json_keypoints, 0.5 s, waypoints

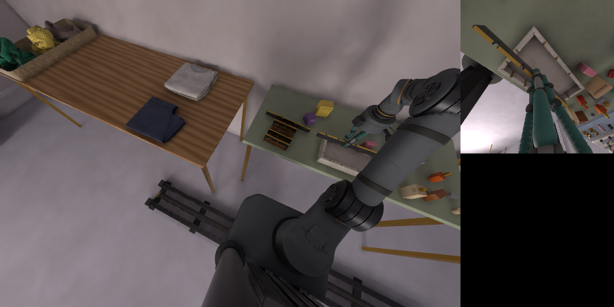R 597 -151 113, 0 -3 -100, 100 -3 0, 11. Base. Camera -2 196 753, 42 20 -89, 43 -90 0
{"arm": {"points": [597.7, -147.8, 232.5, 581.7, -150.4, 112.7, 612.6, -151.3, 112.5]}, "base": [0.0, 0.0, 0.000]}

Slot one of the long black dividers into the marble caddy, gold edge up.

{"arm": {"points": [595.3, -220.6, 205.5, 581.9, -224.6, 85.6, 608.7, -224.8, 85.6]}, "base": [0.0, -0.1, 0.000]}
